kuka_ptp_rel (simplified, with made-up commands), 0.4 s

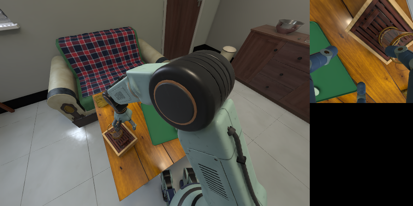R joints -42 27 97 -9 48 -3, 363 344 862, 0 1 -100, 63 78 1, 93, tips 0 -55 146, 47 27 146, -47 27 147. Torso joints 187. Base. Camera 53 203 1431, 62 -5 -78, -9 -100 0

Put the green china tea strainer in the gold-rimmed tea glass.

PTP_REL {A1 9.12, A2 -7.71, A3 11.81, A4 1.09, A5 -5.21, A6 -9.27}
GRIP(93.6)
